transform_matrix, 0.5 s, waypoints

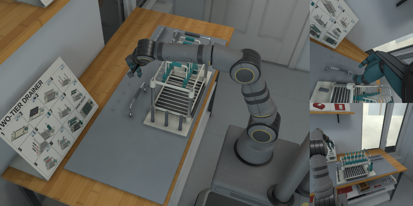R 561 -38 308, -10 -17 -98, 86 -51 0, 15, tips 13 20 104, 13 59 106, 5 36 62. Base. Camera 161 790 1141, 24 -63 -74, -93 -36 0
matrix: 0.505 0.857 -0.100 0.561 0.840 -0.515 -0.173 -0.038 -0.200 0.003 -0.980 0.308; gripper: 0.015; thumb: 0.013 0.020 0.104; index: 0.013 0.059 0.106; middle: 0.005 0.036 0.062
base: 0.000 0.000 0.000

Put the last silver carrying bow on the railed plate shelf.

matrix: -0.038 0.978 -0.205 0.618 0.860 -0.072 -0.506 -0.089 -0.509 -0.195 -0.838 0.276; index: 0.013 0.058 0.106
